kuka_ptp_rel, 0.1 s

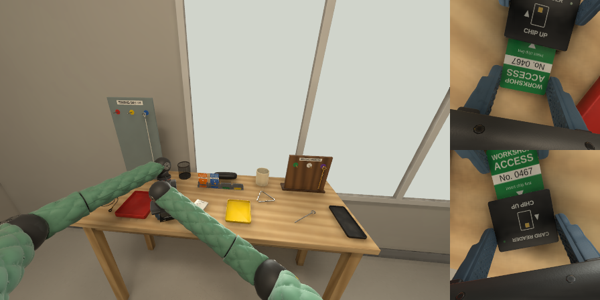R joints 47 -11 -59 80 23 -97 41, 741 358 19, 31 14 -94, 40 -92 0, 69. L joints 62 48 -65 82 85 -100 -126, 821 389 18, -28 -12 -95, -39 92 0, 53. Torso joints 656. Camera 156 17 649, 91 9 -41, 10 -99 0

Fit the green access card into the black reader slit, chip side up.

R: GRIP(63.5)
L: PTP_REL {A1 0.09, A2 0.40, A3 -0.44, A4 0.86, A5 0.36, A6 0.30, A7 0.55}
L: GRIP(46.5)
